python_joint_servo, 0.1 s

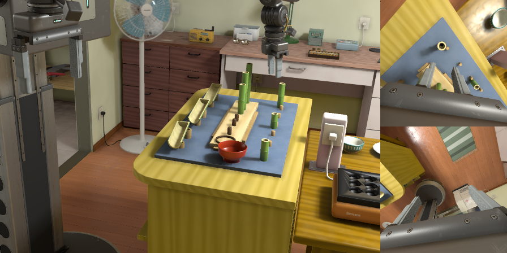R joints -36 138 39 118 -64 28 155, 453 -358 368, 0 0 -100, 0 -100 0, 110. L joints 103 67 -126 73 -64 6 -30, 478 661 156, 7 10 -99, 80 -60 0, 39. Torso joints 774. Base. Camera 1111 -947 629, -48 79 -38, 85 53 3
right.servo_j([-0.636, 2.407, 0.680, 2.060, -1.115, 0.488, 2.706])
right.gripper.move(0.110)
left.servo_j([1.792, 1.177, -2.203, 1.267, -1.124, 0.099, -0.525])
left.gripper.move(0.039)
torso.move(0.774)
base.move(0.000, 0.000, 0.000)

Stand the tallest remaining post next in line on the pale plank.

right.servo_j([-0.636, 2.406, 0.679, 2.060, -1.115, 0.488, 2.705])
left.servo_j([1.715, 1.137, -2.225, 1.099, -1.016, 0.160, -0.703])
